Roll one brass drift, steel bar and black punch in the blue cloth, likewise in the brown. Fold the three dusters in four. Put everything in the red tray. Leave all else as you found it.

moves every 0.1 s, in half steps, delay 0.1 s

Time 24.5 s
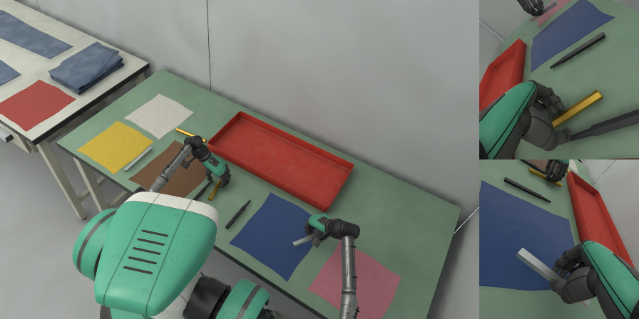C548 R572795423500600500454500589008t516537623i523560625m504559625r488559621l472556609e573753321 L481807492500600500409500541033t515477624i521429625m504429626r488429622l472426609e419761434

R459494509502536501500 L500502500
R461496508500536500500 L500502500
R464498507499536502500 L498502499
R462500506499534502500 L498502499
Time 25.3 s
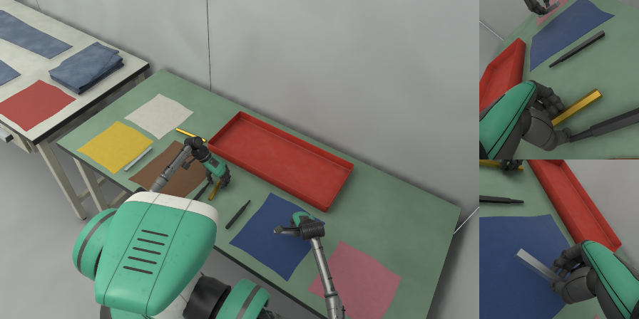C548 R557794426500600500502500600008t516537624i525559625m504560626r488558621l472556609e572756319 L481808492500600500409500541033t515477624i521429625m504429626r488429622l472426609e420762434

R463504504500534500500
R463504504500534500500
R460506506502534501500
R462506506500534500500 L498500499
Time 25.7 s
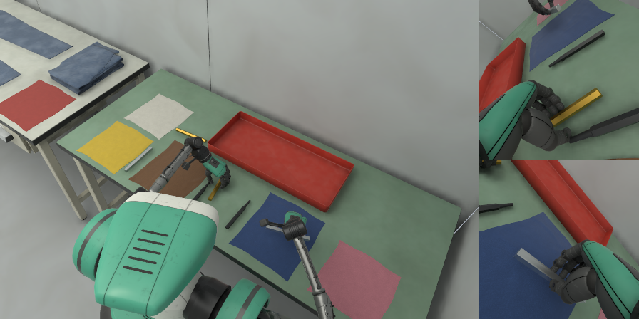C548 R549796428500600500526500597008t516536624i525559625m504560625r488557621l472556609e568761322 L481808492500600500409500541033t515477624i521429625m504429626r488429622l472426609e420762434

R465506505500530500500
R469506504500528500500i495477489m501487493 L500502500
R472506501500524500500
R477506501499520502500 L501500498
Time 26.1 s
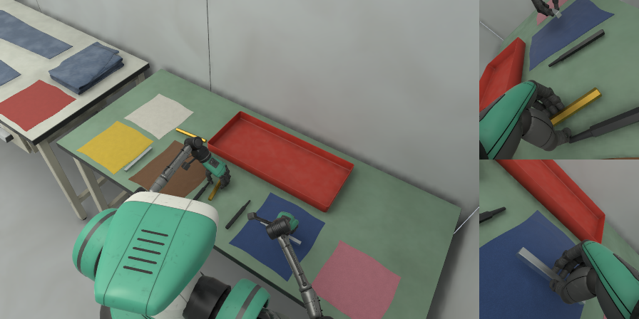C548 R542797429500600501546500589008t516537624i520560625m504559625r489556620l472556609e563767328 L481809492500600500409500541033t515477624i521429625m504429626r488429622l472426609e420762434

R483504501500514500500i502478491
R487504502500510500500
R491500501500506500500
Rt501534483i496477489m501488495
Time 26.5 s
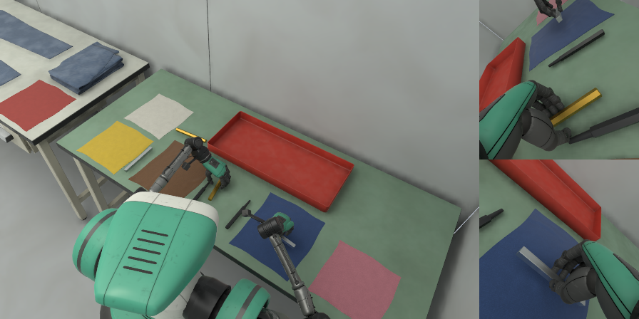C548 R539799429499600501554500584007t516536624i524559625m504559624r489556621l472556609e560770331 L481809492500600500409500541033t515477624i521429625m504429626r488429622l472426609e420762433

hold
hold
R498500499 Lt500495500i500504500m500506500r500505500l500505500
R498504499
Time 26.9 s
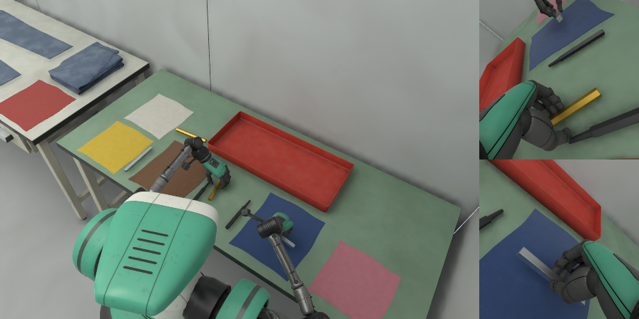C548 R539798429499600501555500584008t516536624i522559625m504559625r489556621l472556609e560770331 L481809492500600500409500541032t515477624i521429625m504430626r488429622l472427609e420762434

R496510499 Lt500495500i500504500m500506500r500505500l500505500
R494512498 Lt500496500i500505500m500499499r500505500l500505500
R494512500500498500500 Lt500496500r500505500l500505500
R494512500 Lt500496500i500505500r500505500l500506500
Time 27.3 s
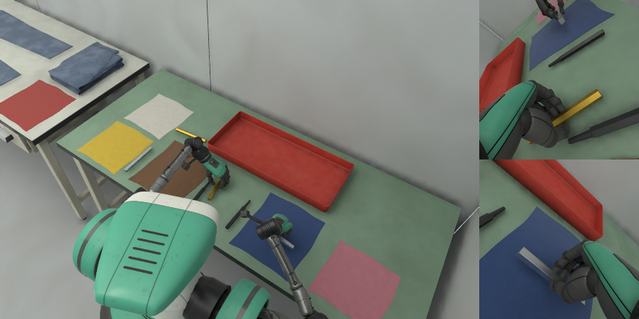C548 R538801429499600500555500584008t516536624i522559625m504559625r489556621l472556609e559771331 L481809492500600500409500541021t515470624i521435625m504434625r488436622l472434609e420762433

R496514501 Lt500496500i500499500r500505500l500506500
R498514499 Lt500496500r500506500l500506500
R500512500e503498499 Lt501487496i500508498m500503499r500502499l501499500
R498512499e503498499 Lt503474489i499516495m500507498r500500499
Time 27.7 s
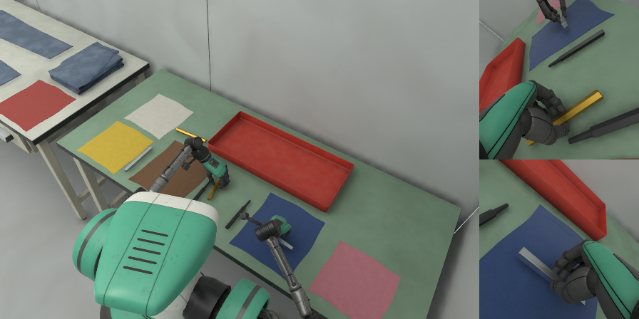C548 R537804429499600500554500584008t516536624i522559625m504559625r489556621l472556609e559771330 L481809492500600500409500541019t515468625i521435625m504432625r487440623l472441609e420762434

R500514500 Lt505464481i499521492m500510497
R500514500 Lt504466483r501505498l500499500
R500514500 Lt503472487i499522492r501508497l500501500
R500512500t502534483r499500500 Lt502480491i499519493m500504499r501507498
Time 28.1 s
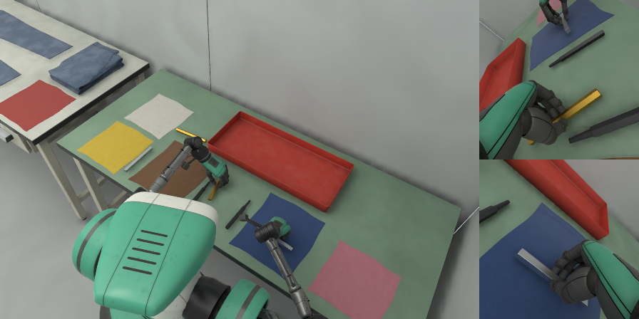C548 R537807429500600500554500584008t516536624i522559625m504558625r489555620l472556609e559771330 L480808492500600500409500541008t516461622i521437625m504438624r488440622l473438609e420762434

Lt501484494i500516495m500502500r500505498
Rt502535482m501489495r500502501 Lt501489496i501513496m501500500r500503499
Lt500494498i500509497m500499500
Lt499499500i500506499m500497501r500501500
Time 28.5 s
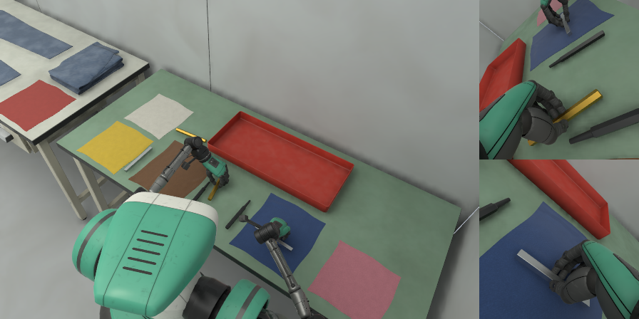C548 R537808429500600500554500584008t516536624i522559625m505558625r488555619l472556609e558772330 L481808492500600500409501541010t516463623i521438625m504438624r487441621l473439609e420762434

R500504500t501527488i498482492m500492496 Lt499499500i500504499m500498501
Rt500510497i499494498m500497499r500500501 Lt500499500i500501500m500501500r501500500
Rt500499500i500501500m499500500r500501500l500501500 Li500499499r500499500l500499500
Rt500499500i500501500m500501500r500502500l500502500 Lt500500499m500500499r500498500l500498500
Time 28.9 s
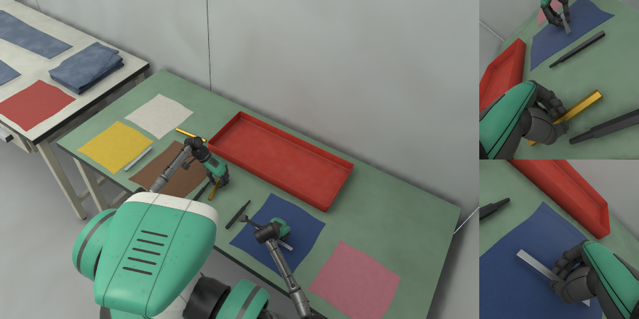C548 R537808429500600500554500584009t516534624i522559625m505559625r488555619l472556609e558772330 L481808492500600500409500541012t516465624i521437626m504437624r488441621l473439609e420762434

Rt500499500i500502500m500502500r500503501l500503500 Lt500501500i500498500m500498500r500498500l500497500
Rt500499499i500502500m500503500r500504501l500503500 Lt500502500i500498501m500497500r500497500l500497500
Rt499494499i500506500m500506500r500507501l500507500 Lt500507500i500494500m500494500r500494500l500493500
R500498500t499492499m500507500r499509502l500508500 Lt500510501i500494500m500494501r500492500l500492500
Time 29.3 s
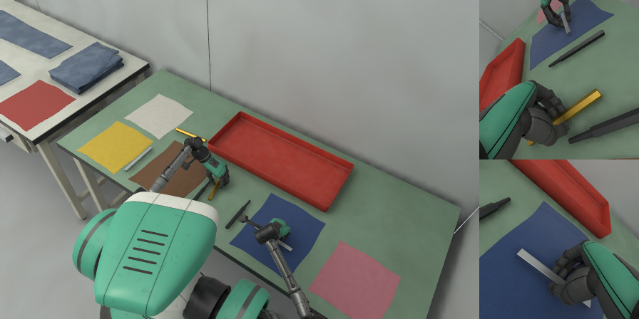C548 R537808429499600500554500584015t516532624i522562626m505562625r488559619l472559609e558772330 L481809492500600500409500541017t515467624i521434626m504435624r488438621l473435609e420762434

Rt499495500i499504500m499504500l500508500 Li500496500m500497501
Rl500506500 Li500499500m500500501
Rt500500501 Li500501500
hold
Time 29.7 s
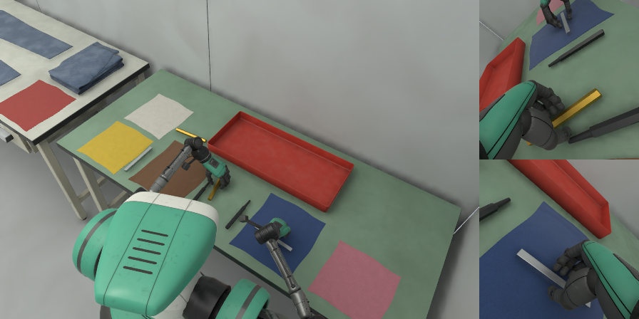C548 R537808429499600500554500584026t515526624i521567626m504567625r487567621l472569609e558772330 L481809492500600500409500541030t515475625i521430626m504431625r488431621l473428609e420762433

Rm500501500r500501500
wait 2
L500500500
R500498500 L500502500
L500504500
R500498500
R500498500 L500506500t499500500
L500508500
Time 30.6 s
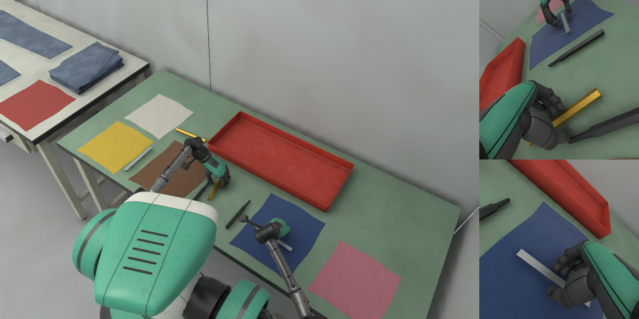C548 R537808429499600501554500584026t515526625i521567626m504568625r487568621l472570609e558772330 L481809492500600500409500541030t515476625i521431626m504431625r488431621l473428609e420762434

hold
hold
R500496500 Lt499495500i500506500m500505500r500504500l500505500
R500492500
R500488500 Lt499494500i500506500m500505500r500504500l500505500
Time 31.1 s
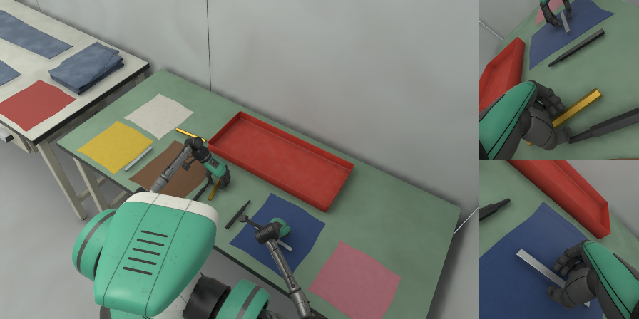C548 R537807429499600501554500584026t515526625i521567626m504568625r487568621l472570609e559772330 L481809492500600500409500541029t515476625i521432626m504432625r488432621l473429609e420762434

R501486503 L500506500t500493499i500502499m500505500r500504500l500505500
R502482501 Lt500493499m500505500r500504500l500506500
R502478501 L500504500m500502500r500504500l500506500
R500474500 Lt500495500i500499500m500499500r500504500l500506500
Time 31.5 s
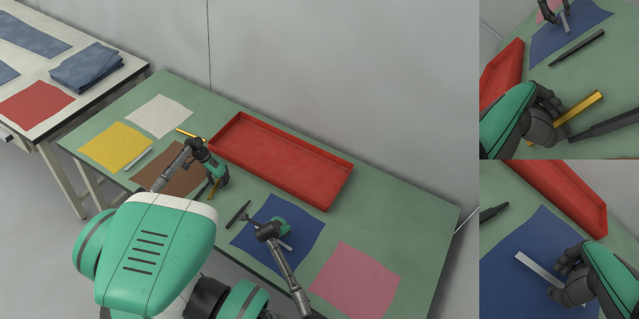C548 R537805429499600501554500584026t515526625i521567626m504568625r487568621l472570609e559771330 L481809492500600500409500541019t515471624i521437625m504438626r488437621l472437610e420762434

R503472499 Lt500494499i500502500m500502499r500504500l500502500
R506470494500496500500 Lt502480493i499509497m500507497
R515470486500494500500 Lt504468485i499516494m500511496r500504499
R532466469500492500500 L501502498t504465482i499517493m501511495r500505498
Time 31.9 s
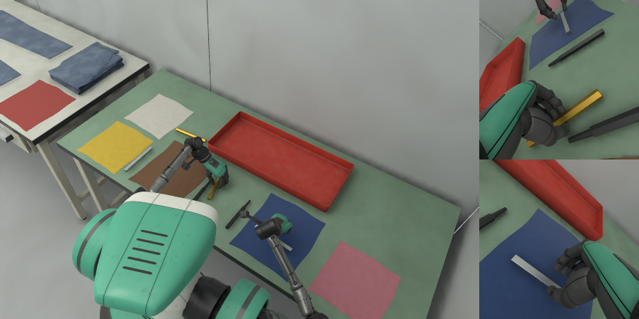C548 R538799428499600501553500585026t515526625i521567626m504568625r487568621l472570609e560770331 L481809492500600500409500541015t515468624i521438625m504439625r488441622l472441610e420762434

R546466450498492499500 Lt504465483i500518493m501512495r501505498l500501500
R557468437498490499500e545450424 Lt503466484m501513495r501505498
R560472434500490500500 Lt503467484
R557480439500490500500
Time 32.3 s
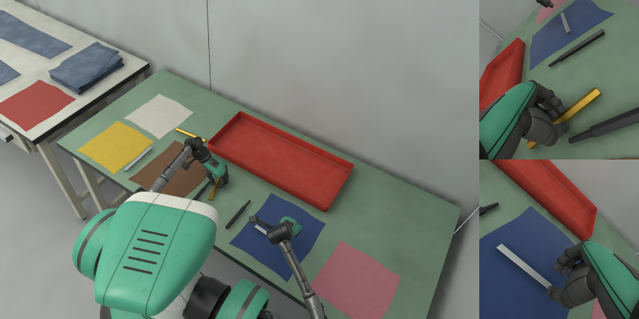C548 R546793419500600500548500587026t515526625i521567626m504568625r487568621l472570609e567763320 L481809492500600500409500541012t517466623i521438625m504439625r488443621l472442610e420762434

R548488445500492500500
R544494451500492500500
R541496455500494500500
R540496457498494499500
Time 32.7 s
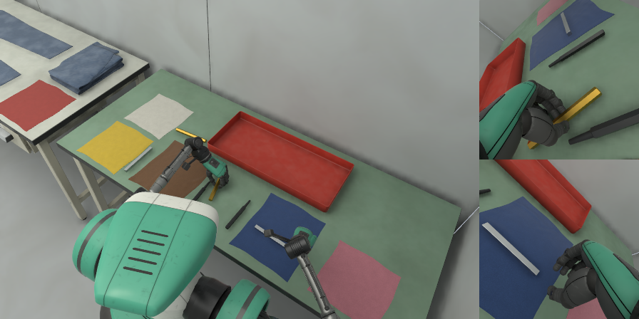C548 R557790408500600501543499590026t515526625i521567626m504568625r487568621l472570609e573750304 L481809492500600500409500541011t517465623i522438625m505439626r488443621l472442610e420762434

R538496456498494499500
R538498458500494500500
R535498459500496500500
R532498460500494500500
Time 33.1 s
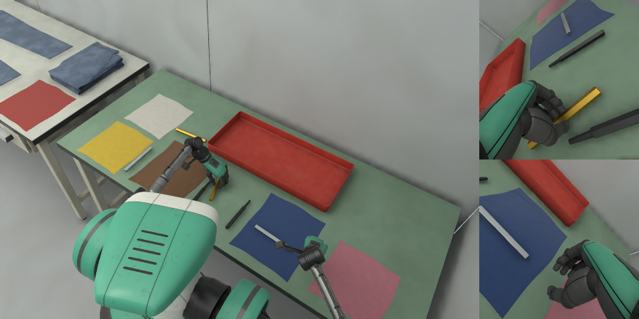C548 R565789398500600500539500592026t515526625i521567626m504568625r487568621l472570609e575732293 L481809492500600500409500541011t517465623i522438625m505439626r488443621l472442610e420762434

R530498462500494500500
R529498463499494502500 Lt501471487i498517494r500502499
R529498465499496502500 Lt500476490i498514495m500511495
R525500470500496500500 Lt499477491
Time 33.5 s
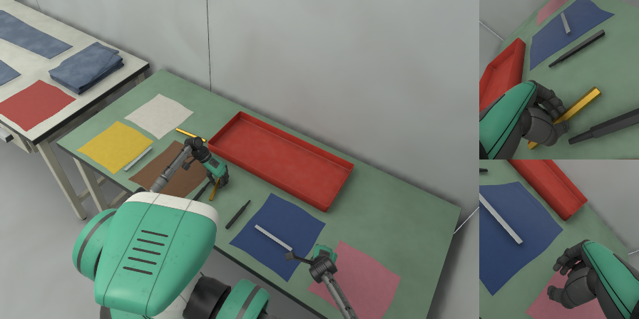C548 R571789390500600501536500593026t515526625i521567626m504568625r487568621l472570609e574706290 L481809492500600500409500541011t517465623i521438625m505439626r488443621l472442610e420762434

R518500477 Lt499480492i500512496m500510495r500501500
R514500484498498499500
R510500489 Lt499484494i500510497m500509496r500500501
Lt498489497i500507498m500507497
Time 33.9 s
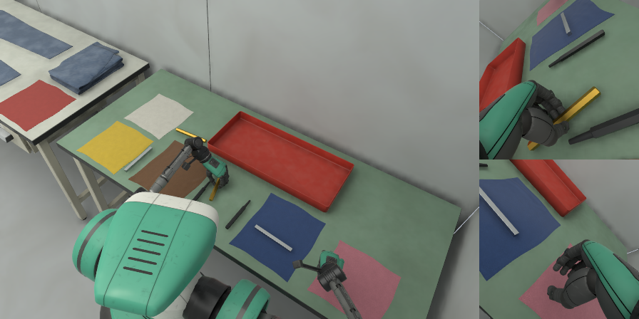C548 R576789385500600501534500594026t515526625i521567626m504568625r487568621l472570609e571696289 L481809492500600500409500541012t516466623i520438625m504440626r488444621l472442610e420762434

Lt497495499i500504499m500505498
Lt497497499i501502499
Lm501504498
hold
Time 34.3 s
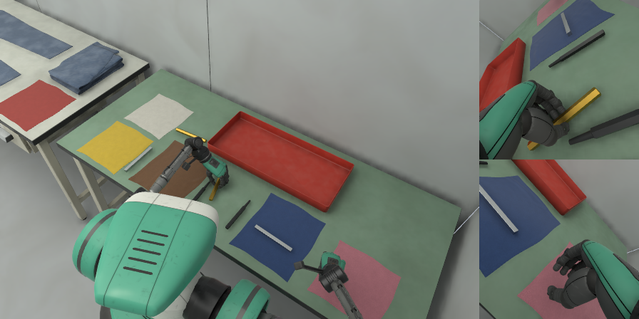C548 R576789384500600500534500594026t515526625i521567626m504568625r487568621l472570609e571695289 L481809492500600500409500541014t515468624i521438625m503440626r488443621l472442610e420762434

Li500502500
hold
R497498501
hold
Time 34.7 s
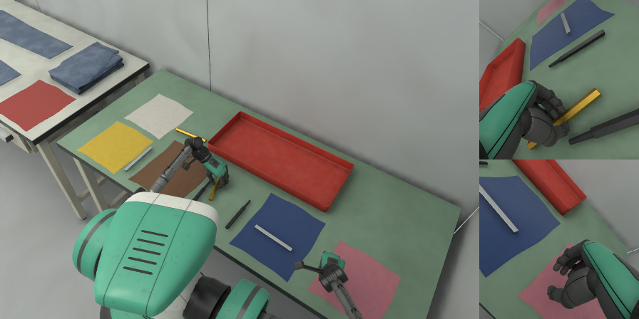C548 R576789384500600500534500594026t515526625i521567626m504568625r487568621l472570609e571695289 L481809492500600500409500541014t515468624i521438625m504440625r488443622l472442610e420762434

hold
hold
L497500501
L498494499
L498484499
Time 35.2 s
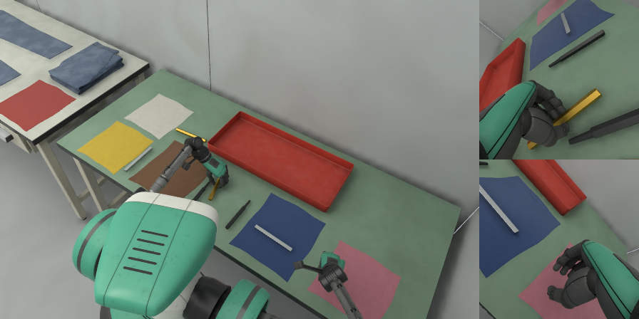C548 R576789385500600500534500594026t515526625i521567626m504568625r487568621l472570609e571695289 L481808492500600500409500541014t514468624i521438625m504440625r488443622l472442610e420762434

R500500500 L498476499t501495499i500502499
L500470500
L503468499500498500500t502496499i500501500m500500501r500501500l500501500
L505472497500494500500t501496499i500502500m500500501
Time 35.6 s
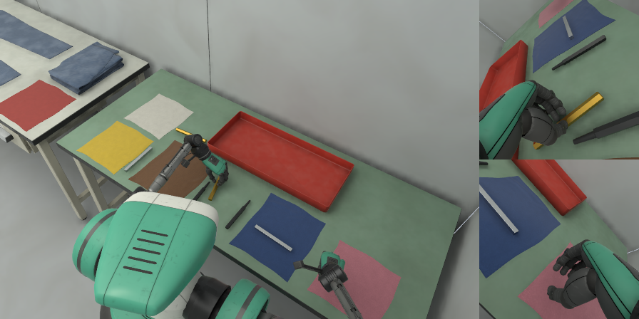C548 R576789385500600500534500594026t515526625i521567626m504568625r487568621l472570609e571695289 L481804492500600500409500541006t515463623i521440624m504444624r488444621l472442610e419761434

L506476494499488497500t500500501i500500501m500502501r500504500l500505500
L514480484499480496500t500501502i500501501m500504501r500505500
L522482472498474493500t500501502i500502501
L532482460498470493500t500498501i500504500m500504500
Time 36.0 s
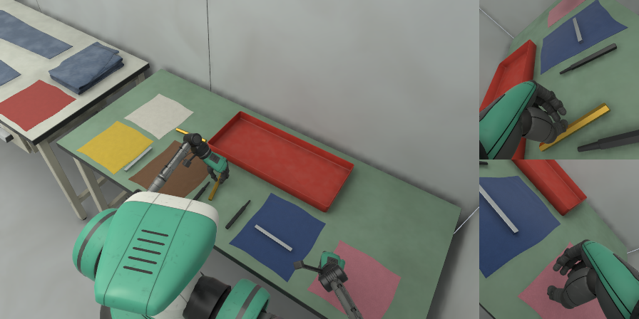C548 R576789385500600500534500594026t515526625i521567626m504568625r487568621l472570609e571695289 L483799490502600500405502531004t515462624i521441625m504446625r488448622l472447610e417763433

L532486460498474493500t500496500i500505500
L520492477t500495500i500505500
Li500505500
Lt501488496i499506498m500504499
